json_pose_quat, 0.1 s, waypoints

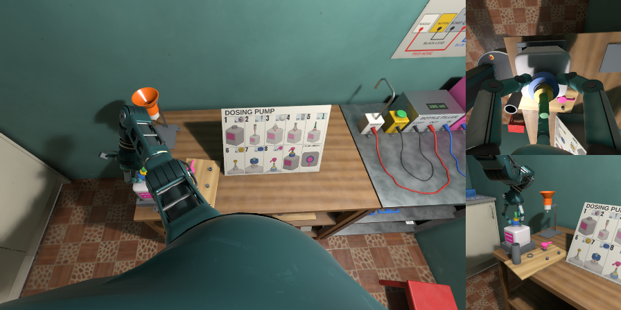R 418 377 164, 0 0 -100, 93 -36 0, 48, tips 0 -32 152, 28 16 152, -28 16 152. Base. Head 8 58. Camera 98 10 878, 52 7 -85, 14 -99 0
{"arm": {"position": [0.418, 0.377, 0.164], "rotation": [0.002, 0.826, 0.563, 0.000], "gripper": 0.048, "thumb": [0.000, -0.032, 0.152], "index": [0.028, 0.016, 0.152], "middle": [-0.028, 0.016, 0.152]}, "base": [0.000, 0.000, 0.000], "head": [0.141, 1.014]}

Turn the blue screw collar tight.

{"arm": {"position": [0.417, 0.377, 0.164], "rotation": [0.004, 0.984, 0.177, 0.001], "gripper": 0.032, "thumb": [0.000, -0.018, 0.147], "index": [0.011, 0.006, 0.145], "middle": [-0.010, 0.006, 0.145]}, "head": [0.150, 1.000]}
